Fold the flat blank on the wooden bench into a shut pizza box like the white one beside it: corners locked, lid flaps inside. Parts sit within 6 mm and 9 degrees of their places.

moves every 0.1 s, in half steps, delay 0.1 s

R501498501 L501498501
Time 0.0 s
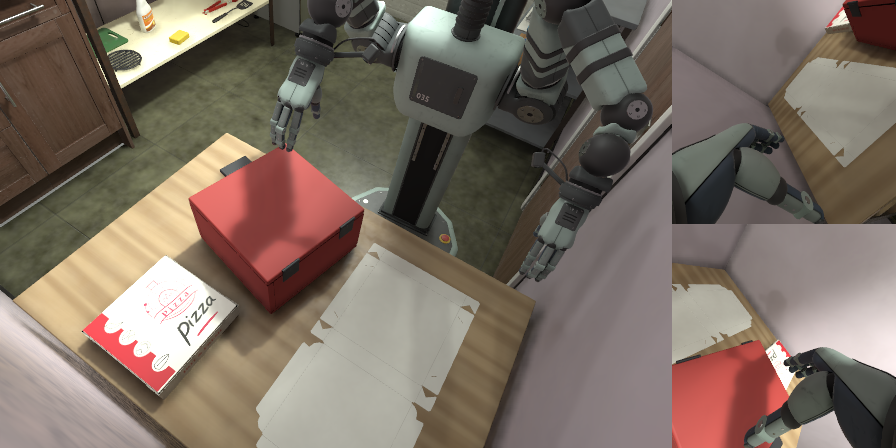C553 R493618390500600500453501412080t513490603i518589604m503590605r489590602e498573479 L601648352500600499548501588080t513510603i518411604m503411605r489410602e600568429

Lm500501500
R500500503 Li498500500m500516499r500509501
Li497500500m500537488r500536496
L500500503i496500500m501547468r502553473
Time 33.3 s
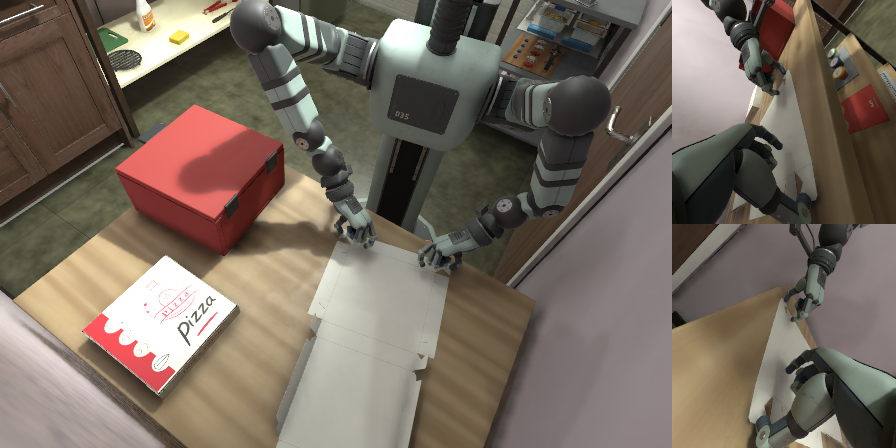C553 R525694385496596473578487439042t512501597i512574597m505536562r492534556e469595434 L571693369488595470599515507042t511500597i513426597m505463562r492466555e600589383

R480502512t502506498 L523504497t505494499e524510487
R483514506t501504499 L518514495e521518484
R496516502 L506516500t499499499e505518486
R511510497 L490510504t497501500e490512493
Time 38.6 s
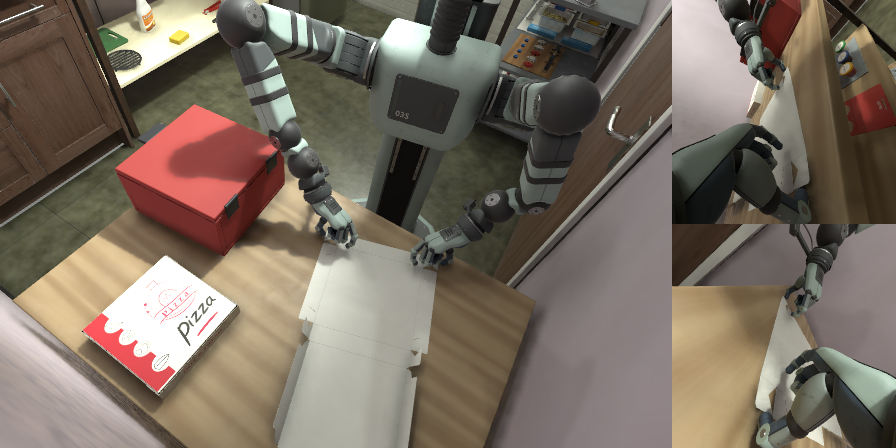C553 R514695384499596472583486446038t512504596i512574597m505536562r492534556e461598441 L567695371489595470598516515039t512497596i513426597m505463562r492466555e596590384

R514494500 L487496505
R510490498t501501500 L492492503t503498500
R510486498 L493488504
R511480500 L492484506t503496499
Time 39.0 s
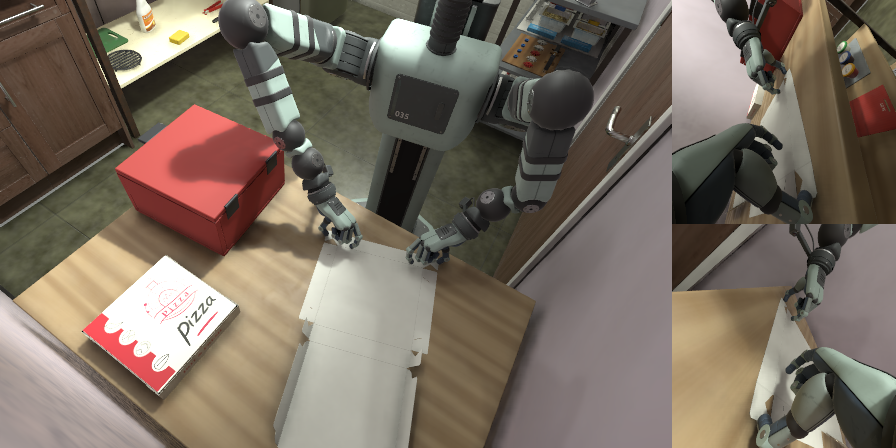C553 R516694384498596472583486446040t512502597i512574597m505536562r492534556e462597440 L565694371490595470598516515041t513499597i513426597m505463562r492466555e593589385

R516478498t502504499 L489480506t503495499
R520478497 L483480506
R523482497t503505499 L479484508t503494498
R524488495t503506498 L476488508500502503500t504493498
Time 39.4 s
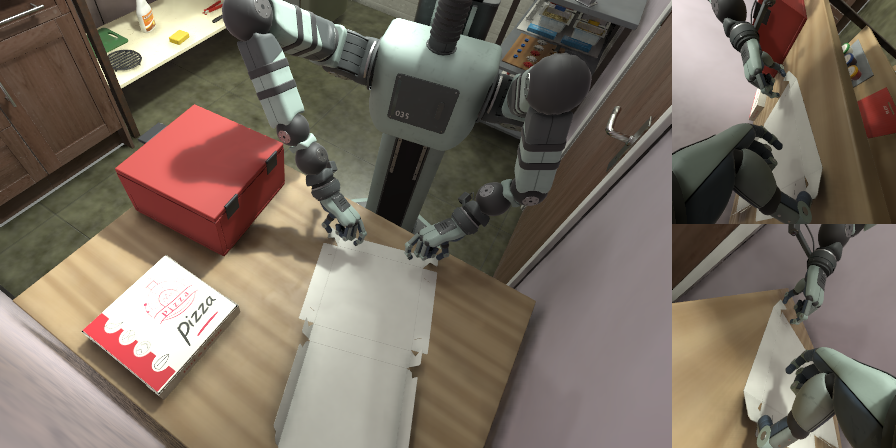C553 R519690384498596472583486446041t511502596i512574597m505536562r492534556e464594440 L563690372490595469598515515041t511499597i513426597m505463562r492466555e591585389

R528490491496498493500 L470490505499502510500
R529496489491496486500t504505499 L466494501498504517500t506493498e509520479
R527504489488494480500t503502500 L468504502498506523500e531540453
R521504495487494479500t500498501 L480504506496506524500t500501500e548548441
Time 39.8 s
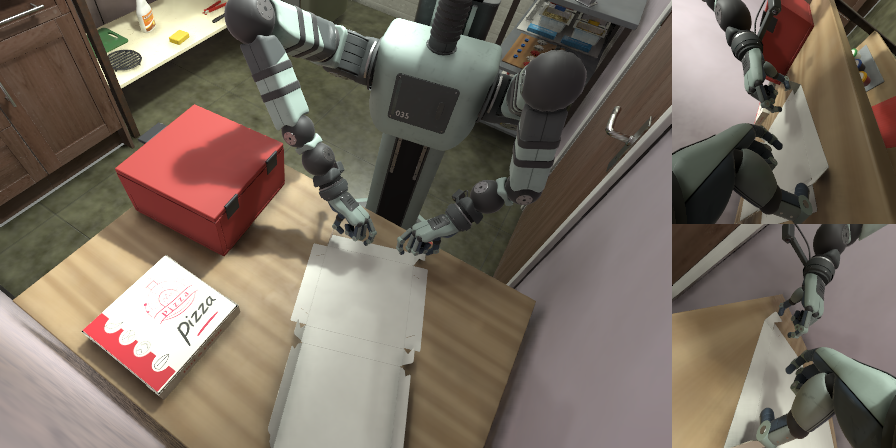C553 R524688382502595470583481447035t513507595i512574597m505536562r492534556e465594439 L558688373484594469597521513035t515493595i513426597m505463562r492466555e589585391

R500500506493498490500t499497501 L507500504496502513500t498503501e541528462
R475496512500502503500 L531496496499500499500t497503501
R462494514504502507500 L541494492501498490500t498502501
R459494508506502508500t499499500 L539496488503496489500
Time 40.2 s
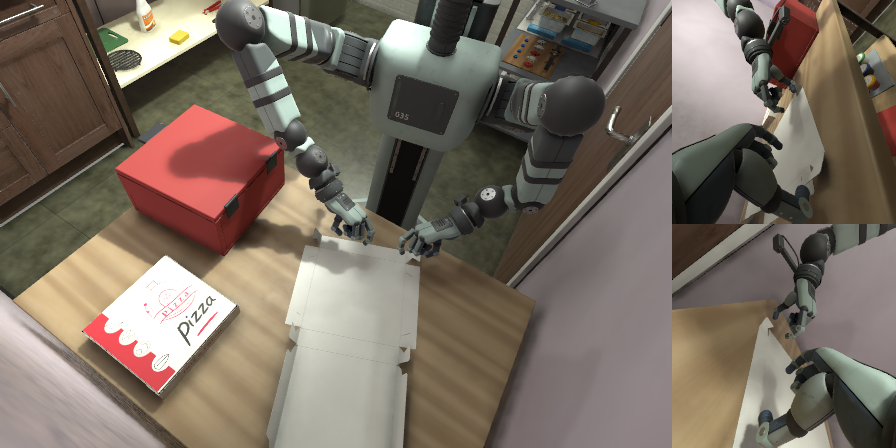C553 R522688382509593466582473450037t513505596i512574597m505536562r492534556e460599441 L559688372476592468595528511037t514495596i513426597m505463562r492466555e597589384

R450496489506504508500 L534496464503498491500
R448498467504502507500 L530498437501498493500
R455502449504502507500 L516502422501498493500
R467508439504502507500 L499510419503498491500
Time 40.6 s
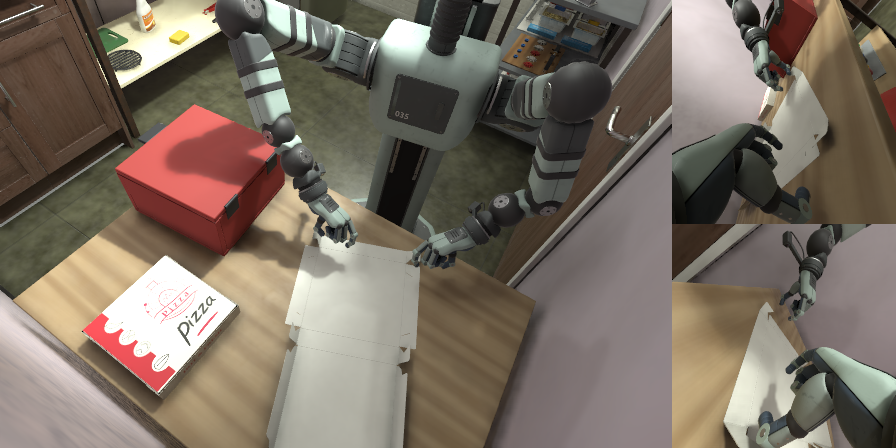C553 R512688378504595469583480448038t512504596i512574597m505536562r492534556e460596444 L566688363483593469597522513038t513495596i513426597m505463562r492466555e599586386

R480518437504502507500 L485520425503498491500
R489528445504502507500 L481528438501498493500
R496526469 L488526464498498496500
R503518491 L496518490
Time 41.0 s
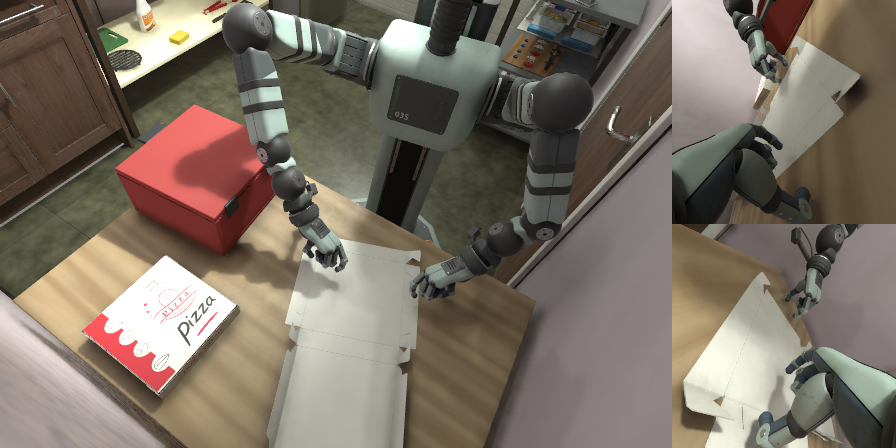C553 R507693366499596473583486446038t512504596i512574597m505536562r492534556e465598436 L563693347489595470598516514038t513495596i513426597m505463562r492466555e594589385

R503512503 L499512504
R503510503 L500510506
L500508503
hold
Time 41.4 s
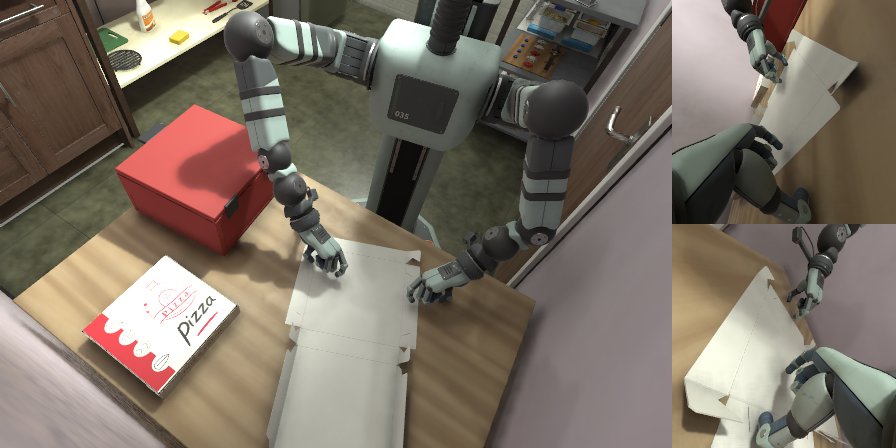C553 R508695365498596472583486446038t512504596i512574597m505536562r492534556e465601433 L563695347489595469598516515038t511495596i513426597m505463562r492466555e592592383

hold
R486482498500496500500 L487490505501496501500
R467468494500492500500t501500501 L473478508501490501500t502501501
R455480493499490499500 L464482512499488501500
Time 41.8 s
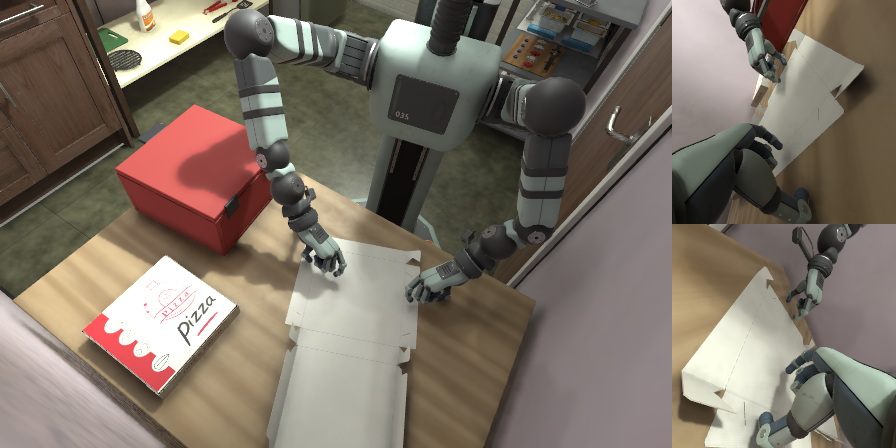C553 R506693364499596472584486447038t512504596i512574597m505536562r492534556e465600434 L561694347490595470597516517038t512495596i513426597m505463562r492466555e591591384

R456502494499488499500 L464496515499490501500e458498521
R472514495 L476508511
R493514496 L492514503500498500500
R506514500501500501500 L501514501
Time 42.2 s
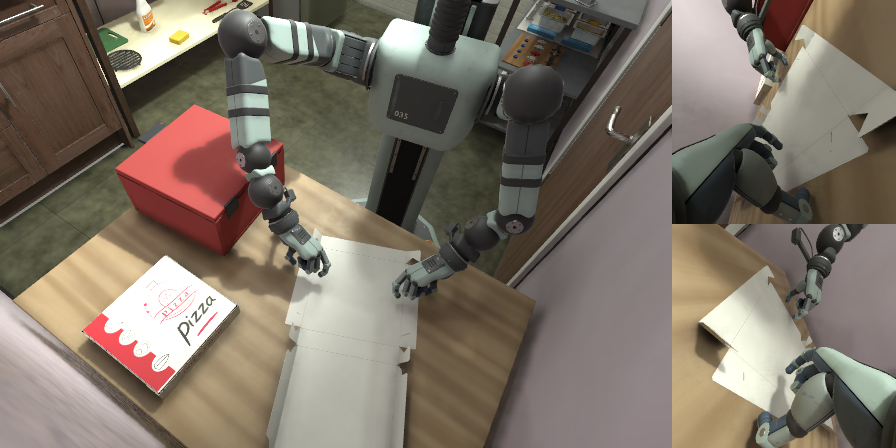C553 R498694363501596472587485453038t513504596i512574597m505536562r492534556e462602436 L554694350491595469596516523038t513496596i513426597m505463562r492466555e584590389

R507510501t500500499 L501510501
R503506503 L501508501
hold
Lt501500500
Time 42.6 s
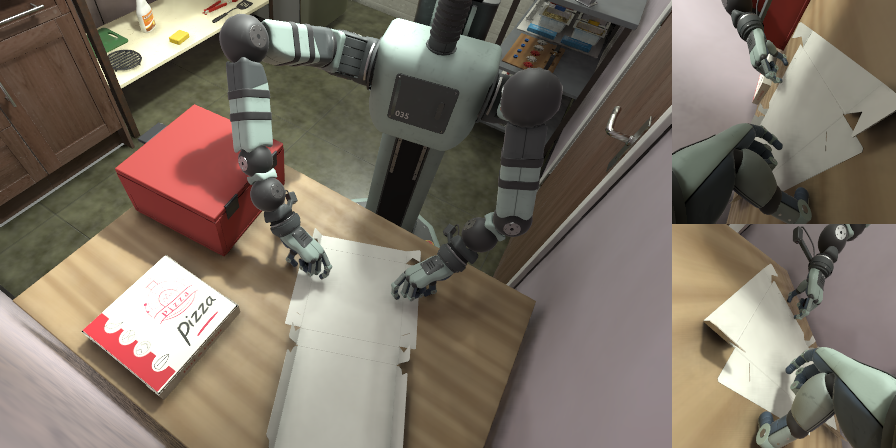C553 R499695363501596472587486453038t512504595i512574597m505536562r492534556e463603434 L554695350492595469596516523038t512495596i513426597m505463562r492466555e583591388

hold
Rt500500501 L500506500t501500501
R507502498 L493504502
R513504498 L486504503
R517504497e500510494 L483504503t502500501
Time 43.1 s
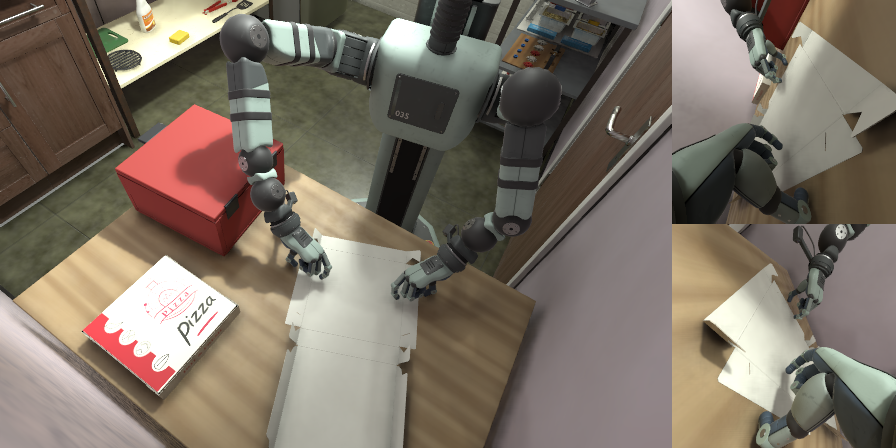C553 R499695363500596472587486453038t512504596i512574597m505536562r492534556e463603434 L554695350492595469596516523038t511496595i513426597m505463562r492466555e583591389

R520504499 L487504502t503500501e504502496
R524504504500504497500t502500501 L500504497499504501500t504500501e525502482
R534504508500508497500 L517504494500510503500e540506472
R547504512501512499500t505502500 L531504491500514503500t504499501e543512469
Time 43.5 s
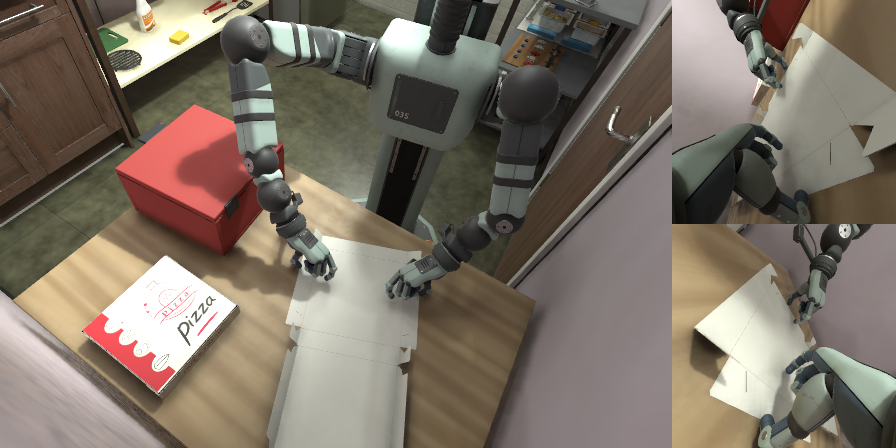C553 R502695363500596472586486452040t509503596i512574597m505536562r492534556e463603433 L552695350492595469596515522039t511496596i513426597m505463562r492466555e584590389

R554504516500514500500t507503500 L539506488500514503500e545514471
R557504516499516499500t508504500 L541506486501516501500
R557504516498516496500t509504500 L539506488501516501500
R551504513500514497500t510505499 L534506491500514503500t504499500
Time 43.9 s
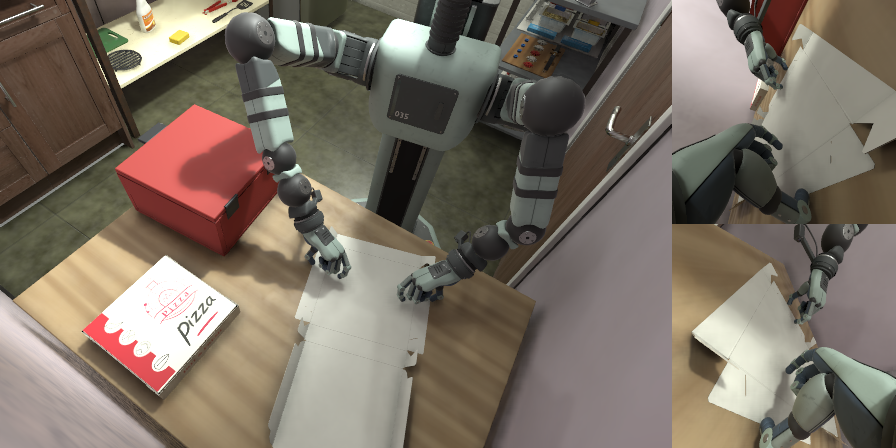C553 R511695365496596472581487443041t508502596i512574597m505536562r492534556e466601432 L559695347489595470598515512039t512496596i513426597m505463562r492466555e592592384

R543504510500510497500 L528506491500512503500t505498500
R526502508500506497500t511506499 L522504494
R509502508 L515504495
R495498509t509505499 L516498498
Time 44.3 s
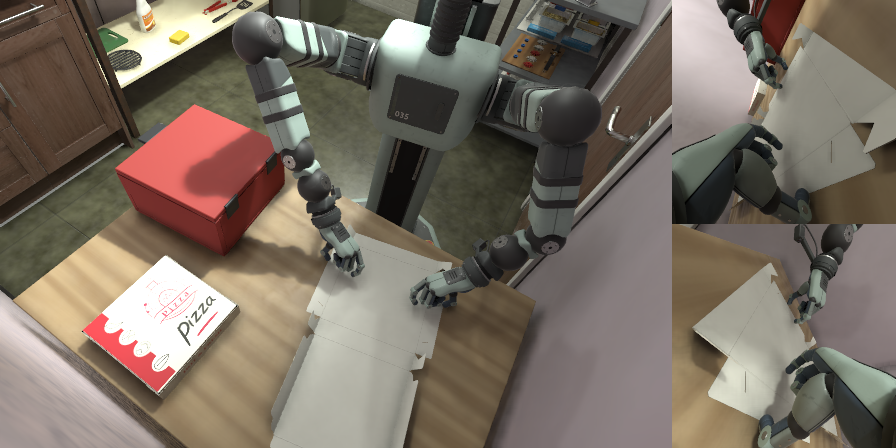C553 R518695367494596473577487437039t511503596i512574597m505536562r492534556e470599430 L565695345486595471599516504038t512496596i513426597m505463562r492466555e598593381

R488490510500502497500 L520494502
R489470512504512496500 L528490526
R500454511510522493500t496498500 L531486554t499501500
R524456504513528493500t493497501 L532484571t497501500
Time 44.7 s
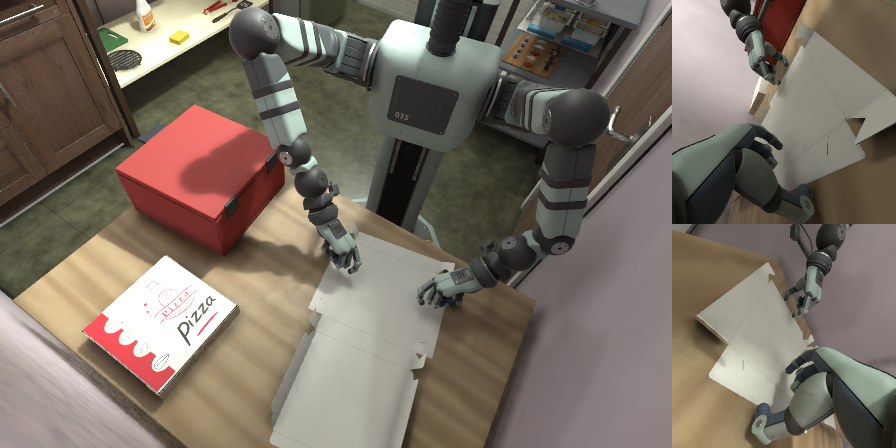C553 R516693368495597475574486434034t520508595i512574597m505536562r492534556e468597433 L569694346486595471599516504037t516494596i513426597m505463562r492466555e601592381

R545472490513528493500t494497501 L530488573
R555486480513528493500 L527498570
R556498479514528494500 L520506563t499500500
R555508480514528494500t499499500 L511510541
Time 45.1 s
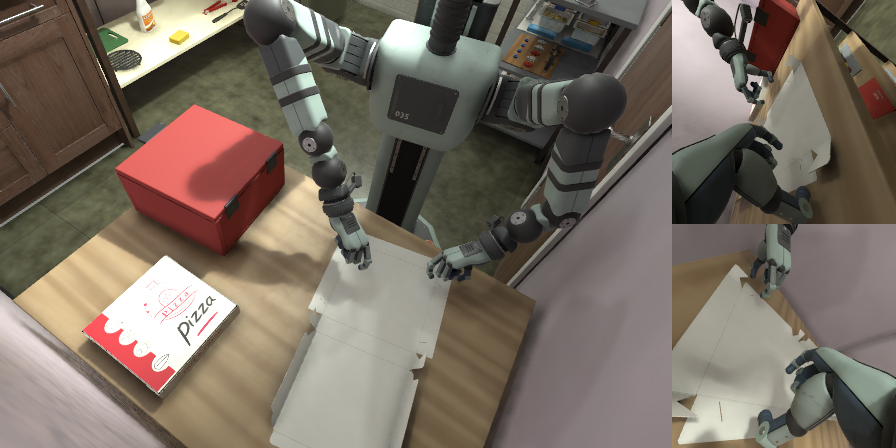C553 R523687367496599485558490419037t514505596i512574597m505536562r492534556e477590431 L575692361486594471599516504038t514495596i513426597m505463562r492466555e606588383

R550516482513528493500 L503512517
R542528485513528493500 L499512504
R531538488511526494500 L496512502
R517532494507516496500 L497508503
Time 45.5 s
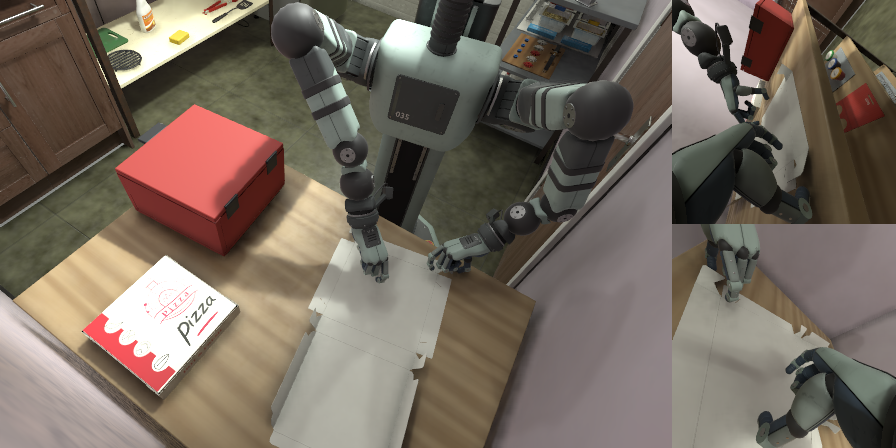C553 R534690363499600496540497408038t513504596i512574597m505536562r492534556e489591423 L576694366485595471599516504038t513495596i513426597m505463562r492466555e607590381

R506520500
R499516501
R497514503
R499508501 Lt501501501
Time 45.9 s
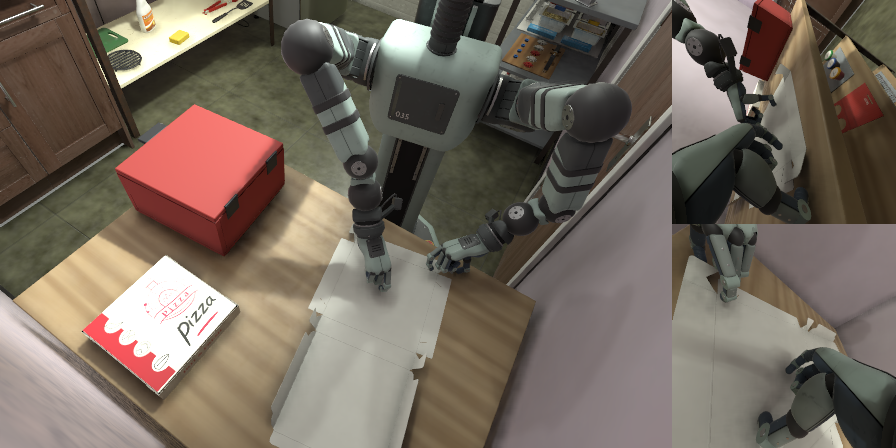C553 R536696363501600499533499406038t513504596i512574597m505536562r492534556e493595419 L576695367486595471599516504037t512495595i513426597m505463562r492466555e607590381

hold
Lt502501501
hold
L497502500
L494490503500502500500
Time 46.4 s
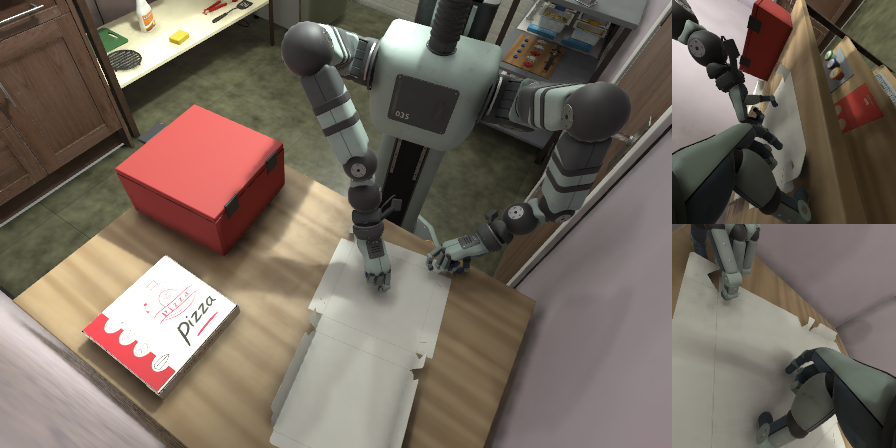C553 R536697363500600500533499406038t512504596i512574597m505536562r492534556e493596418 L576695367486595471599516504038t511495596i513426597m505463562r492466555e607590381

R499506501t500501500 L487480507t503501501
L483482509t501500500
R497506503 L483492509t499500499
L489496506t499499499
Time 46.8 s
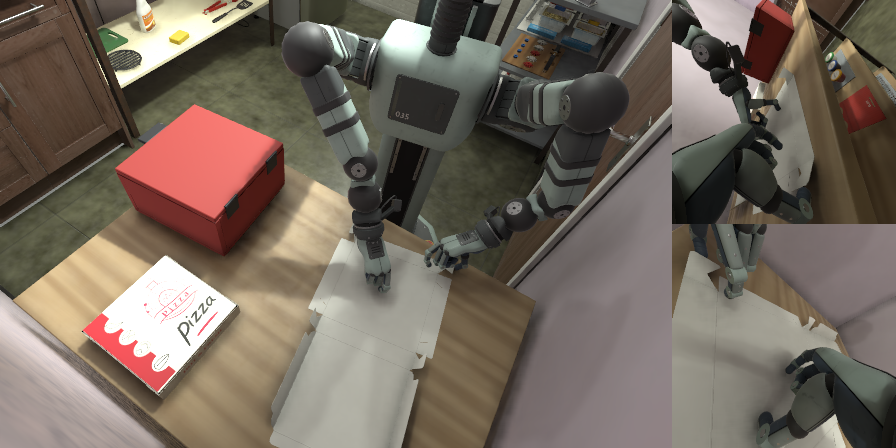C553 R536697363500600500533500406038t512504596i512574597m505536562r492534556e493596418 L574692368486595471599516503039t514496597i513426597m505463562r492466555e605587384

L493492504e489498503
L494490503500502500500e489494506
L492490503e490494507
Rt500500501 L490490504e489494509
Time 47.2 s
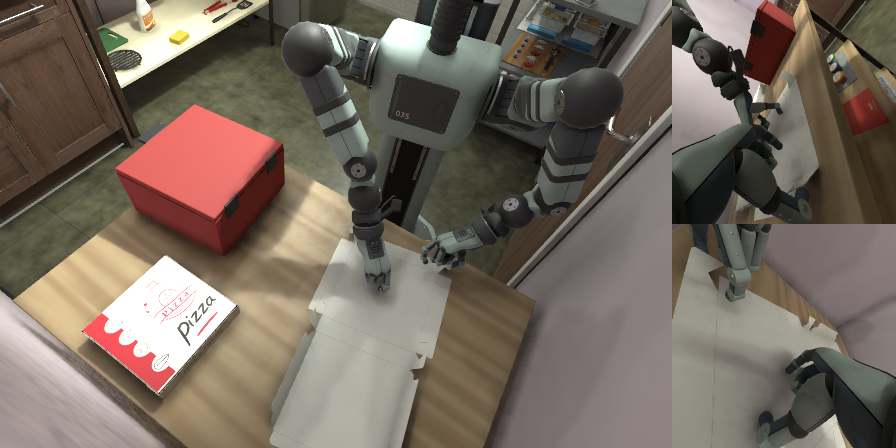C553 R536697363500600500533500406038t513505595i512574597m505536562r492534556e493596418 L572691369486595471599516503038t513495596i513426597m505463562r492466555e603586385

L489490506
L489490506
L486490506500500503500
L480492506500502508500
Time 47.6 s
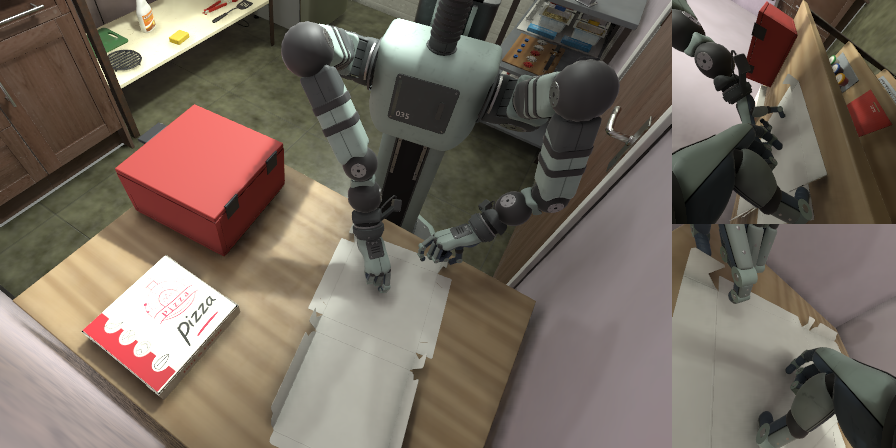C553 R536697363500600500533500406038t513504596i512574597m505536562r492534556e493596418 L570689369486595471599516502038t513495596i513426597m505463562r492466555e600584387

L478494506499504516500
L475500509498506520500
L480504509498506523500
L503502500499502510500
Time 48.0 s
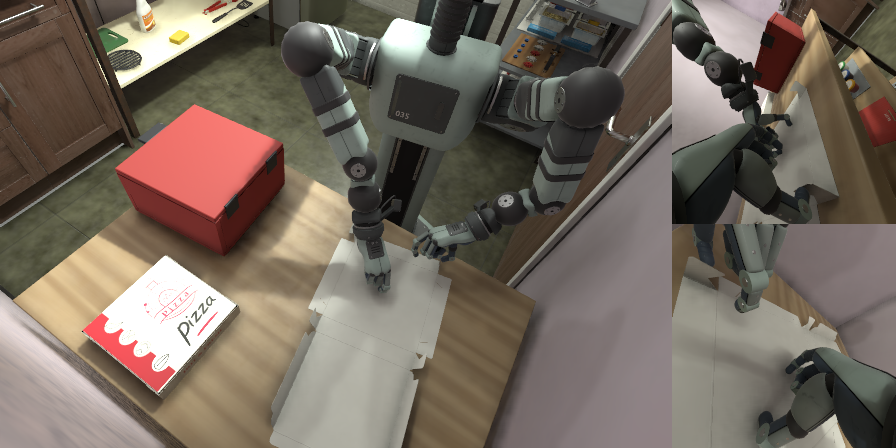C553 R536697363500600500533500406038t513504596i512574597m505536562r492534556e493596418 L565688371475593471597526500038t513495596i513426597m505463562r492466555e604587384

R499504504 L527498489500500497500
R500494508499502499500t500501501 L536496488501498490500
R502482510497500500500 L538496483501496490500
R493466510492490503500 L533496477500496492500
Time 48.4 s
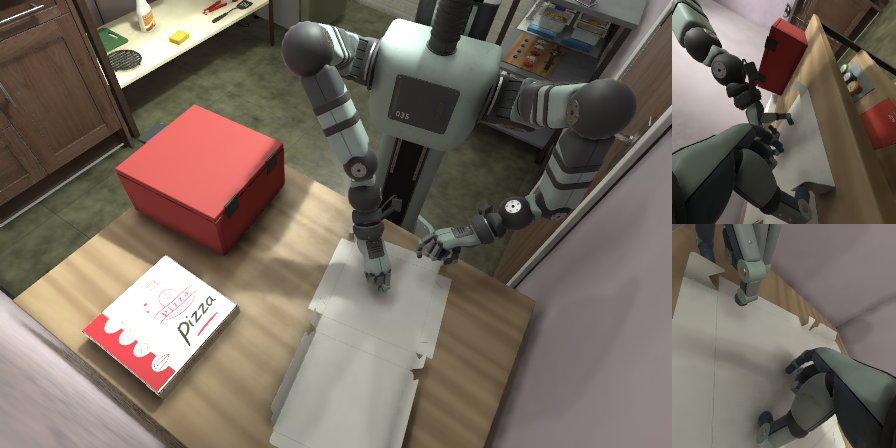C553 R537697363500600500533500406038t512505596i512574597m505536562r492534556e493595418 L569688369474592471596527499038t513495596i513426597m505463562r492466555e609588382

R480460512489480506500 L527494468500498494500
R466466515487474507500t500500499e453486532 L513496460500500494500
R457476517487472507500e443496534 L500500453500498494500
R451488517486472506500e441502533 L489504451500498494500
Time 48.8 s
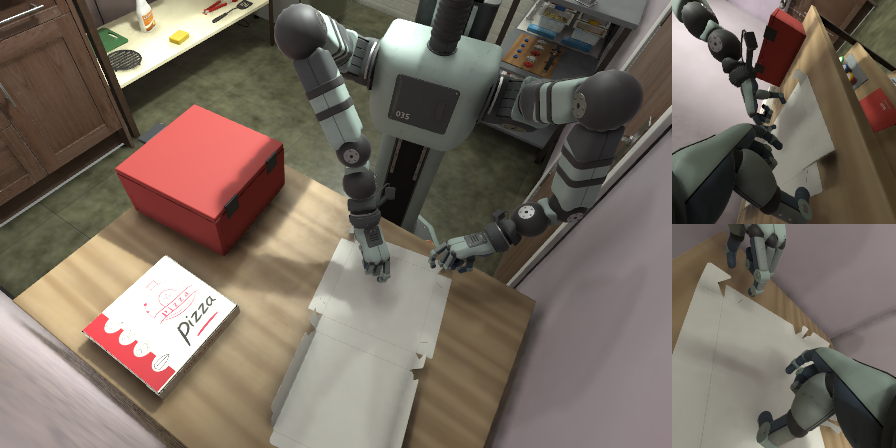C553 R533689365497600493544495410038t513505596i512574597m505536562r492534556e488591424 L575687362479593471597523501038t513495596i513426597m505463562r492466555e609586384

R450496518486472506500 L485506452500498494500
R450502518487472507500 L483508454
R454510517487472507500 L482510458500498497500
R461524515487472507500 L482518461500498494500
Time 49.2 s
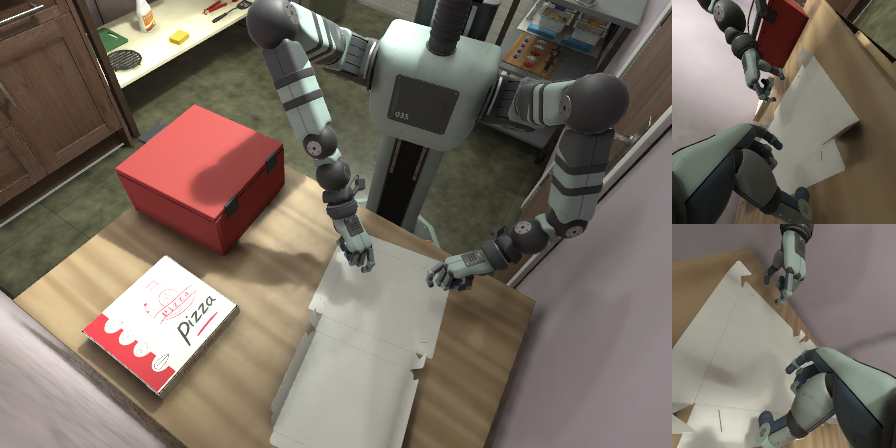C553 R522688368495598482562489422038t513505596i512574597m505536562r492534556e476591431 L572689351482594471598519502038t513495596i513426597m505463562r492466555e605588383

R472534512487474507500 L482522467
R485530507493484504500 L488520483500500497500
R497520503 L496516496
R504512501 L500514503
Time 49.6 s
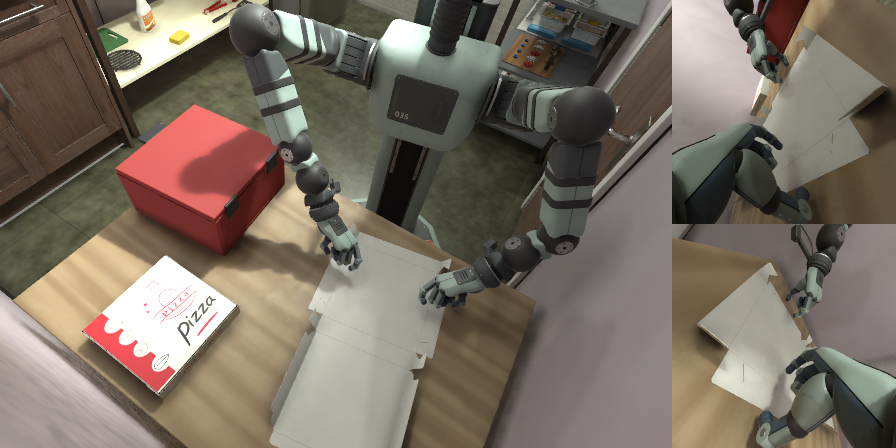C553 R516694369495596473575486435038t513505596i512574597m505536562r492534556e468597433 L568693344485595472599516503038t513495596i513426597m505463562r492466555e602592381

R504512501 L500512503
hold
L499506501
Lt501501501
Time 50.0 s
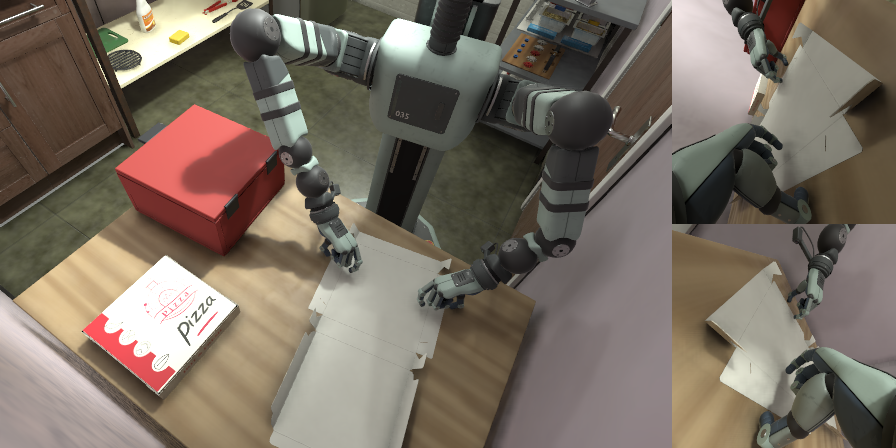C553 R516696370495596473575486436038t512505595i512574597m505536562r492534556e468599431 L568695344485595471599516503037t512495595i513426597m505463562r492466555e601594380

hold
R501504499t502499501
R507504496 L493504504
R514502494 L486504506
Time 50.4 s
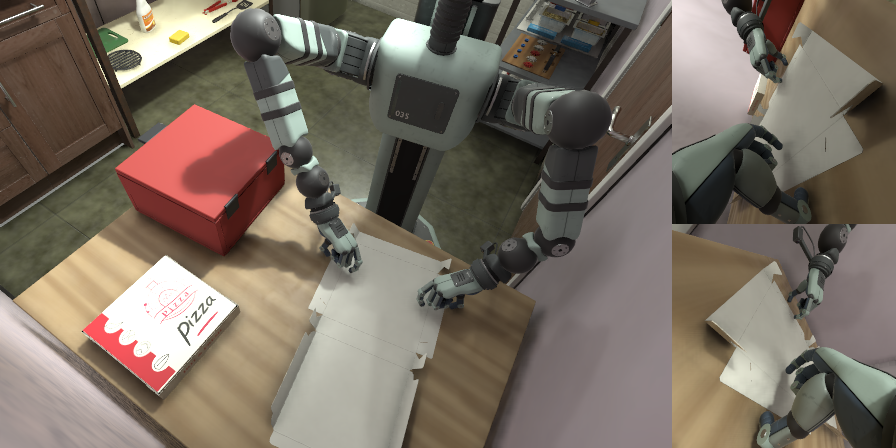C553 R517696369495596473575486436038t512505595i512574597m505536562r492534556e469599431 L568695344486595471599515503038t512495595i513426597m505463562r492466555e601594380

R517502494 L482506508t502501501e482508499
R517502494 L482504508
R514498497 L486500509t504500501
R510492498t503501501 L489494506t505499501
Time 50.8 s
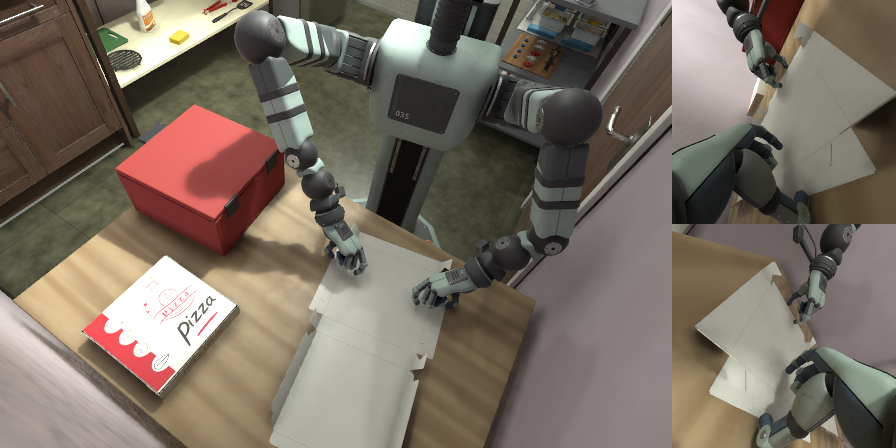C553 R519695368494596473575487436040t511503596i512574597m505536562r492534556e471598429 L565695345486595471599515503040t510498596i513426597m505463562r492466555e598593381

R510484498 L492488506
R506480500t503503500 L494482506t505496500
R489488509t503505499 L513488501t505494499
R475500515499500499500t503506499 L528500494
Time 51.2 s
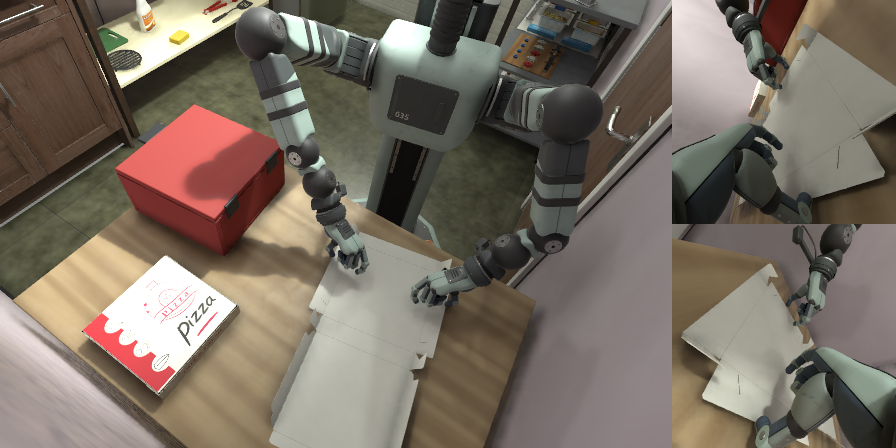C553 R520693368495596473575486436041t513501597i512574597m505536562r492534556e471597430 L565693345486595471599515502041t512499597i513426597m505463562r492466555e598592382

R478512512t501503499 L525512494t501497499
R490516504t498500499 L511516497t498500499
R504512498 L494512503t497501500
R515504495 L486504509
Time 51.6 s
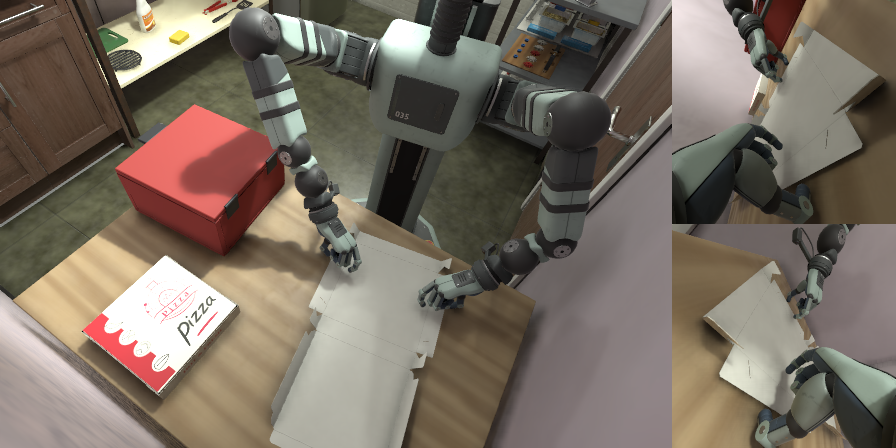C553 R516695369495596473575486436037t514505596i512574597m505536562r492534556e468598432 L568695344485595472599516503036t515494595i513426597m505463562r492466555e601594380

R520500494 L480504509t498502501
R518498492t500499501 L482500508
R514488494 L482490508
R514478497 L483480509t502499500
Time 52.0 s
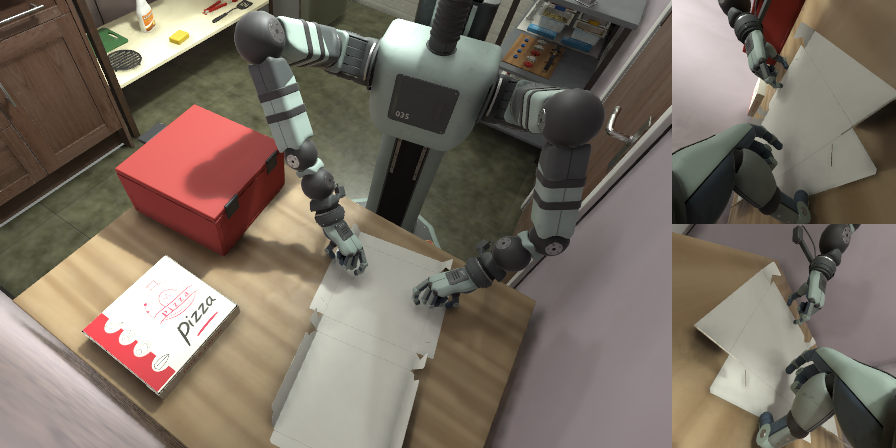C553 R519695368495596473575486436039t512503596i512574597m505536562r492534556e471598429 L565695345486595471599515503040t510497596i513426597m505463562r492466555e598593381

R517472497t501502500 L485474510t503498500
R520472497t502504499 L483474512t504496499
R522476494t503505499 L478478512
R524480492499498499500t504506499 L475482512500500503500t506495499
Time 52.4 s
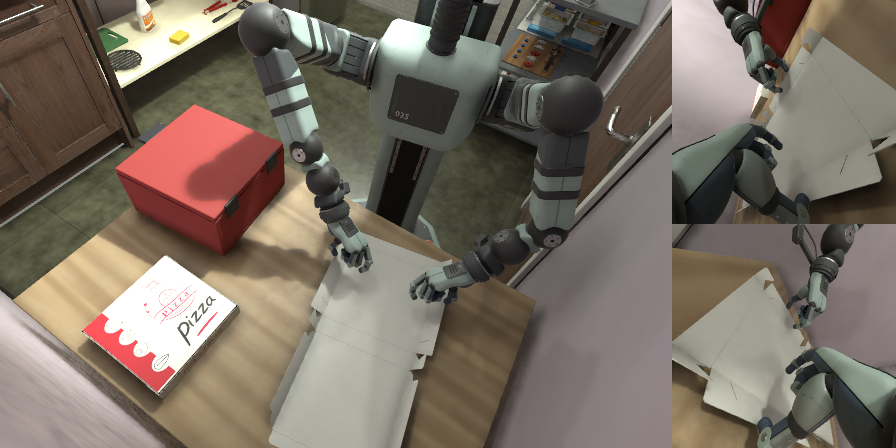C553 R522690367494596473575486436042t510501597i512574597m505536562r492534556e473595430 L563690346486595471599515503041t509499597i513426597m505463562r492466555e597590384

R522488494496494493500 L476488511500498508500t506494499
R520494494491490489500t505506498e476526499 L479494508500496514500t507494499
R517500494488486486500t505505499e469536501 L480500503500494517500t507495499
R513502495488486486500 L483504500499494518500t506498499
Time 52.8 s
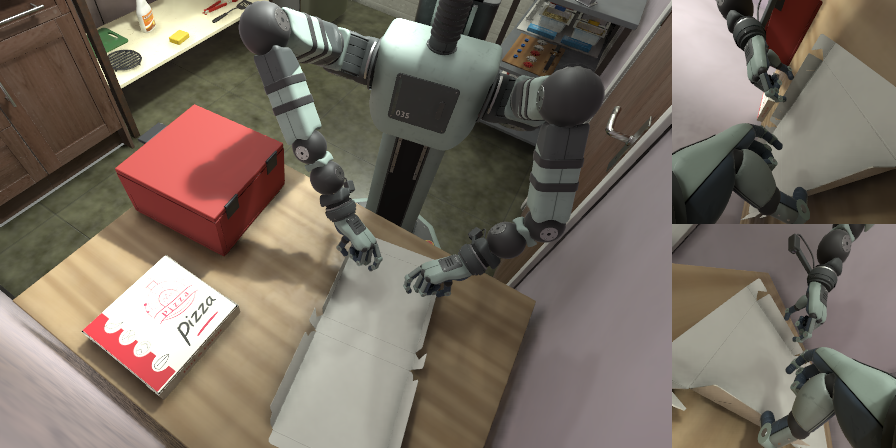C553 R526687366500595469578481440036t512507595i512574597m505536562r492534556e473595430 L559687348481594470598521504036t512493595i513426597m505463562r492466555e596588385

R514500500490486485500t503501500 L485500505498494520500
R518500501490486485500t501500500 L488500510496494518500t501500500
R518504501488486486500 L488502510496494516500t500500501
R517506500490486488500t499500501 L486504509496494516500t500500501
